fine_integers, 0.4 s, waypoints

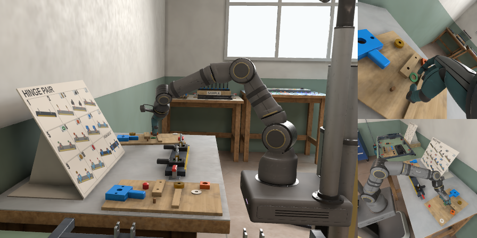R 535 -216 23, 10 2 -99, 21 -98 0, 18, tips 13 19 90, 14 61 92, 6 37 62. Base. Camera 336 1143 327, 7 -98 -17, -100 -7 2
53484,-21574,2292,-31072,-3314,-1552,1754,1341,1862,9032,1388,6068,9162,560,3685,6181,0,0,0

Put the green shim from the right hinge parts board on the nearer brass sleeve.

53740,-23023,2825,-31077,-3327,-1550,1760,1344,1841,9033,1443,6049,9140,561,3689,6169,-1,-2,-3
